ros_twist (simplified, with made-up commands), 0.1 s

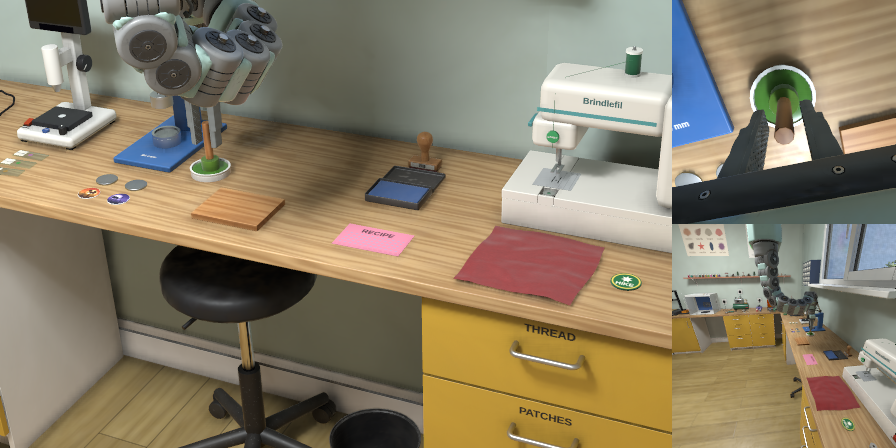R -67 389 78, 0 0 -100, 100 -4 0, 34. Camera 1068 -1290 996, -40 78 -49, 90 43 -5

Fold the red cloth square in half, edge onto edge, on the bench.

twist: {linear: {x: 0.000, y: 0.000, z: 0.000}, angular: {x: 0.00, y: 0.00, z: 0.00}}
gripper: {position: 0.037}
